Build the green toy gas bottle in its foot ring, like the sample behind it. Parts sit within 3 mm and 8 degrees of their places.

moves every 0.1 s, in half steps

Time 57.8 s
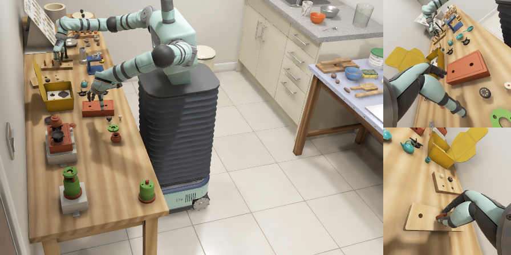C536 R335779773500600500467500406002t513529605i513549606m505536562e402745832 L409764647500600500565500424081t513510603i518411604m503410605e485684618

Rt500503499i500497499
R502496500t500504498i500495498m500500499
R502490500m500500498
R502478499i501496498m500500497
R505466495
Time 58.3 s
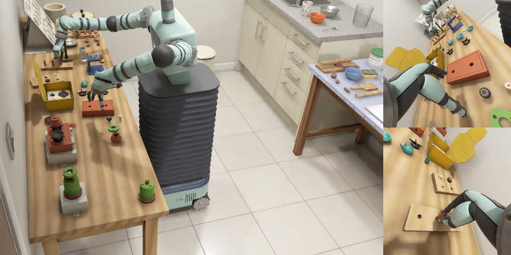C536 R335777772500600500467500406001t513529605i513548606m505537560e402744832 L409764647500600500565500424081t513510603i518411604m503410605e485684618

R513458489
R531456466
R549458444500498500500e495496495
R558464432
R564470425500498500500
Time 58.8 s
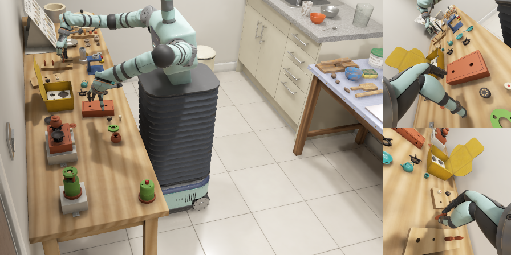C536 R344767761500600500467500405001t512529605i514548605m505537559e401741832 L410764647500600500565500424081t513510603i518411604m503410605e485684618

R566474424
R564476423
R564478423498498500500
R564478423
R566476425498498500500e478500455
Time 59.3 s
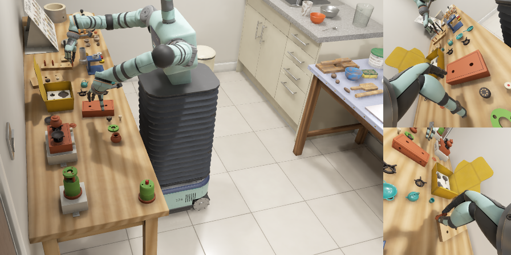C536 R359762742499600500468500405000t512529605i514548605m505537559e396740825 L410765647500600500565500424081t513510603i518411604m503410605e485684618

R566476425e476500447
R564476423500496498500e475496442
R564478425e474490436
R563478429498498500500e478492437
R557478434e482492438
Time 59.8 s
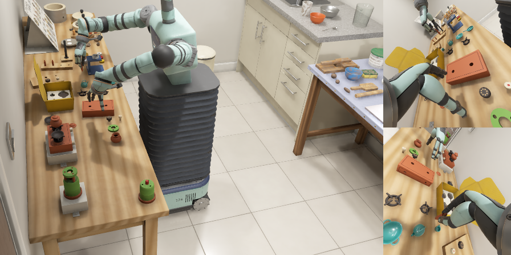C536 R377756721500600501470501405000t512529605i514548605m505537559e390738810 L410765647500600500565500424081t513510603i518411604m503410605e485685618

R545482449t502504499i500497499m500500499
R533488465
R519492482500498500500
hold
hold
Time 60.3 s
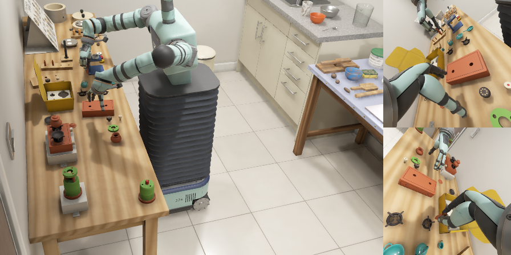C536 R386753710500600501471501404001t514529605i513548605m506537558e388736801 L410765647500600500565500424081t513510603i518411604m503410605e485684618

R501498504498500500500
hold
hold
B500503500
B500510500
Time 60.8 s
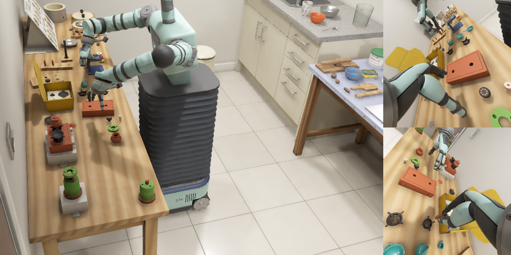C536 R386753710500600500471500404001t514529605i513548605m506537558e388736801 L410764646500600500565500424081t513510603i518411604m503410605e486684617

B500517500
Rt499504499 B500524500
B499530500
B499537500
B499542500
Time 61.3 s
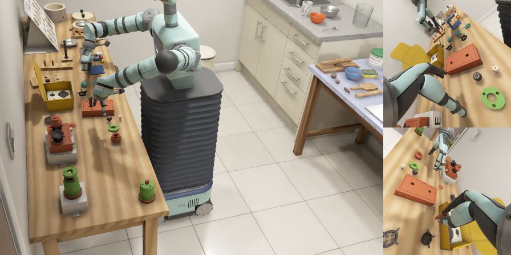C536 R391753697500600500471500404001t513529605i513548605m506537558e393736788 L414764633500600500565500424081t513510603i518411604m503410605e490684604

B499547500
B499553500
B500558500
B499562500
B499565500
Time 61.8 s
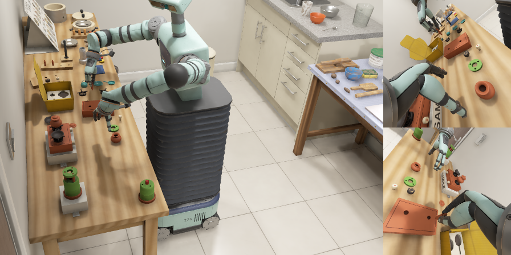C536 R399753673500600500471500404001t513529605i513548605m506537558e403736760 L423764609500600500565500424081t513510603i518411604m503410605e500684576

B499567500
B499569501
B499571501
B499572500
B499572500
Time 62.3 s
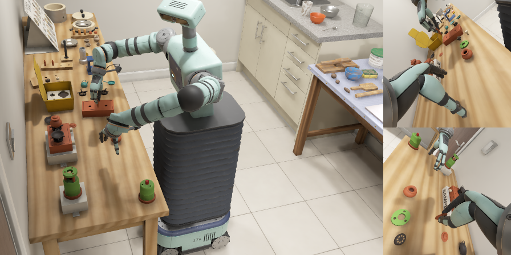C536 R414753633500600500471500404001t513529605i513548605m506537558e416736724 L438764569500600500565500424081t513510603i518411604m503410605e514684540

B499571500
B499569500
B499568500
B499565500
B499562500
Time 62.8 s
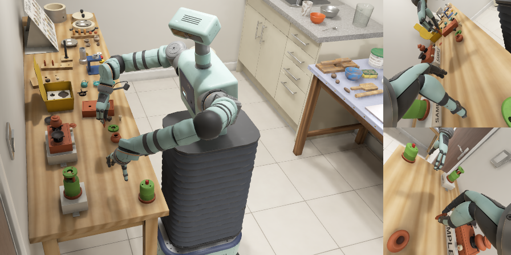C536 R427753597500600500471500404001t513529605i513548605m506537558e429736688 L451765533500600500565500424081t513510603i518411604m503410605e526684504

B499558500
B499554500
B499549500
B499543501
B499537501
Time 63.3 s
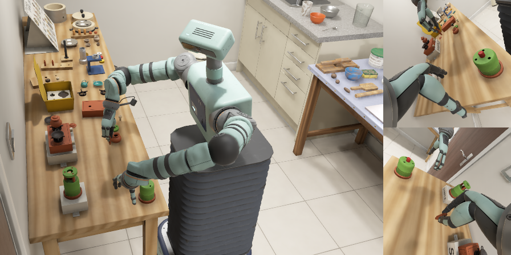C536 R437753570500600500471500404001t513529605i513548605m506537558e439736662 L461765506500600500565500424081t513510603i518411604m503410605e536684478

B500531500
B500525500
B500518500
Rt501504499 B500511500
hold
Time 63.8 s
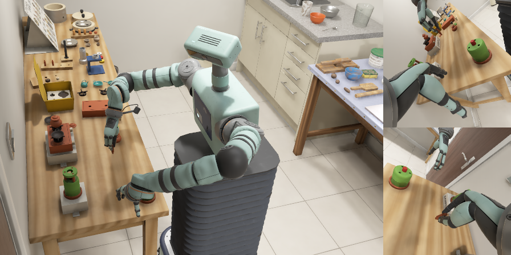C536 R441753558500600500471500404001t513529605i513548605m506537558e443736650 L465765494500600501565500424081t513510603i518411604m503410605e540684466

hold
hold
hold
hold
hold
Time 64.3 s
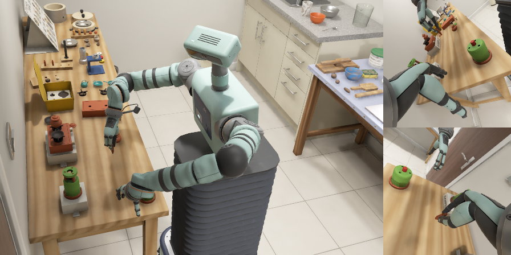C536 R441753559500600500471500404001t513529605i513548605m506537558e443736650 L465764495500600500565500424081t513510603i518411604m503410605e541684466

hold
hold
hold
R521498491500498500500
R544500474
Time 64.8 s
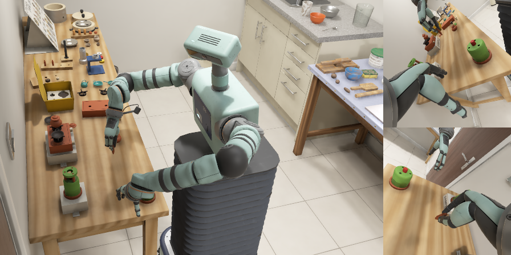C536 R442754558500600500472500404001t513529605i513548605m506537558e443736649 L465764495500600500565500424081t513510603i518411604m503410605e541684466

R564502456500496500500
R581504446500492500500
R588504441500492500500
R591506440500494500500e510506418
R590508442498492500500e516510417
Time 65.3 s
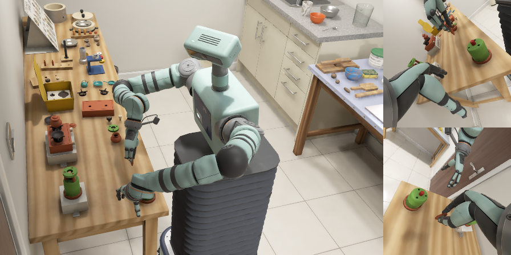C536 R464756543500600501477501403001t513529605i513548605m506537558e443736630 L465765495500600500565500424081t513510603i518411604m503410605e541684466

R583512446498492500500e519510424
R559522463e519518449
R533526481
R514516495
hold
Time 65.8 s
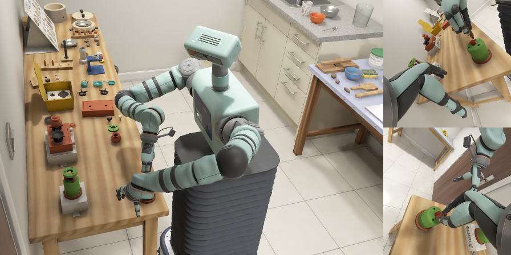C536 R477761534500600500481500402001t513529605i513548605m506537558e447739618 L465765495500600500565500424081t513510603i518411604m503410605e541684466

R501498504
R501498502500498500500
hold
hold
hold
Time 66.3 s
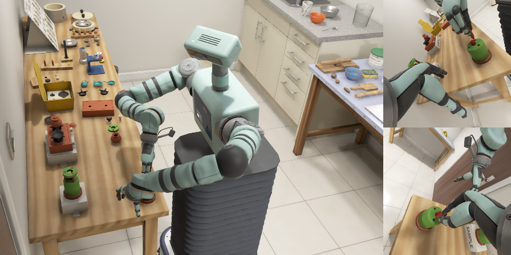C536 R477761533500600500481500402001t513529605i513548605m506537558e447739619 L465765495500600500565500424081t513510603i518411604m503410605e541684466

hold
R501496506
hold
hold
R501498502
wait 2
R501502502
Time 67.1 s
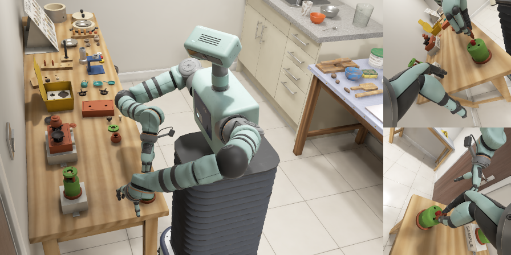C536 R477761534500600500481500402001t513529605i513548605m506537558e447739619 L465765495500600500565500424081t513510603i518411604m503410605e541684466

R501506502
R501506502
R501506502
R501508502
R501508502
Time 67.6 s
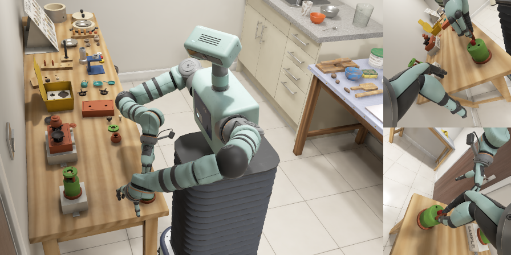C536 R477764534500600500482500402001t513529605i513548605m506537558e447741619 L465765495500600500565500424081t513510603i518411604m503410605e541684466

R501506502
R501504502
hold
hold
hold
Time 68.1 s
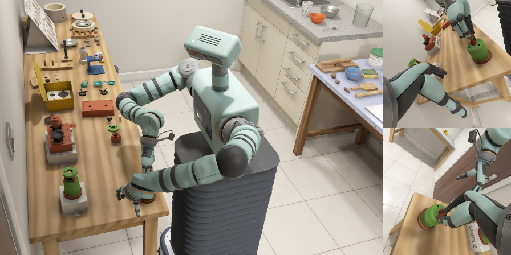C536 R477766534500600500481500402001t513529605i513548605m506537558e448742620 L465765495500600500565500424081t513510603i518411604m503410605e541684466

hold
hold
Rt500502500i500499500
Rt500499500i500501500
hold
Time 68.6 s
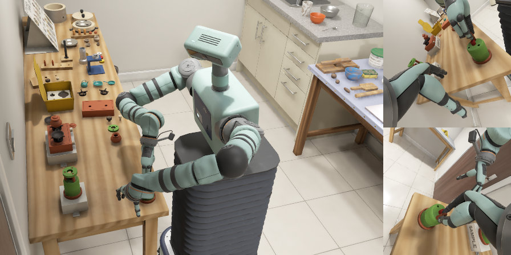C536 R477765534500600500481500402002t513528605i513549605m506537558e448742620 L465765495500600500565500424081t513510603i518411604m503410605e541684466

Rt500498500i500502500
R501498502t500498500i500502500
Rt500496500i499504500
Rm500500501
Ri499504500
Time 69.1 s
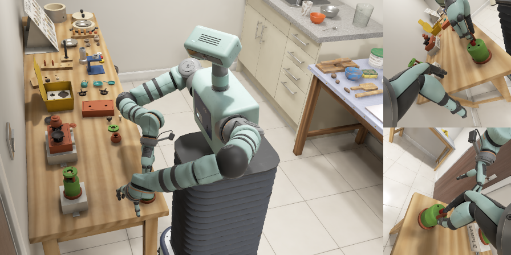C536 R477766534500600500481500402007t513525605i513551605m506537558e448742620 L465765495500600500565500424081t513510603i518411604m503410605e541684466

hold
Ri499504500
R499484504
R499464506i500503501
R481454518500504500500i500500501m500500501
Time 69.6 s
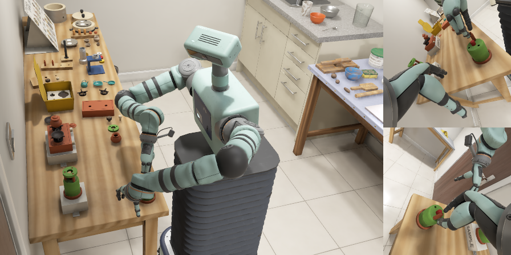C536 R476761535500600500481500402010t513524605i513556605m506537559e447740620 L465765495500600500565500424081t513510603i518411604m503410605e541684466

R456454539500508500500i500499500m500500502
R437464557500510500500e480486563
R426478566500512500500m500500502
R421490569500514500500
R420494567500514500500
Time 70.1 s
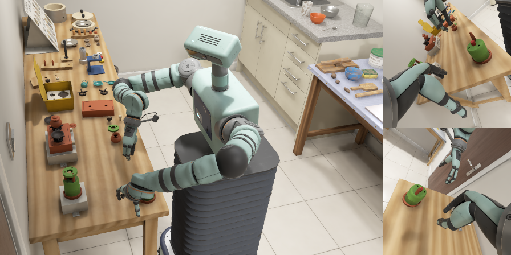C536 R457755550500600500470500404009t513524605i513555605m506536562e442735637 L465765495500600500565500424081t513510603i518411604m503410605e541684466

R420494565500512500500
R422494567501512502500e507504574
R422494567501512502500
R425494564500512500500
R438496553500512500500
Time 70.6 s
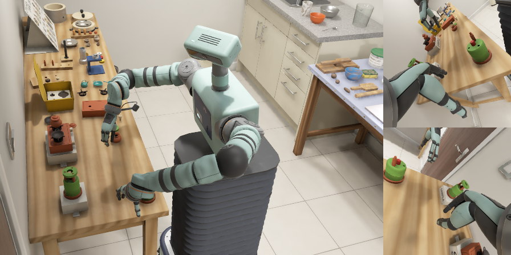C536 R435754567500600500460500408009t513524605i513555605m506536562e444735657 L465764495500600500565500424081t513510603i518411604m503410605e541684466

R455496540502508500500
R473496524
R492496508500502502500
hold
hold
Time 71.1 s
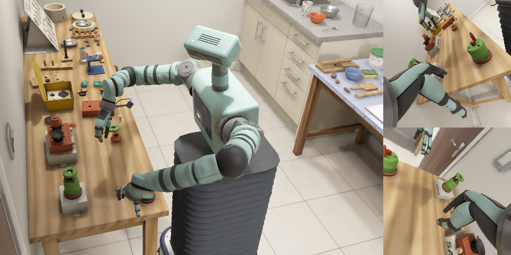C536 R430754571500600500457500410009t513524605i513555605m506536562e445735662 L465765495500600500565500424081t513510603i518411604m503410605e541684466

hold
R501498502
hold
B500496500
B500490500
B500483500
B501477500
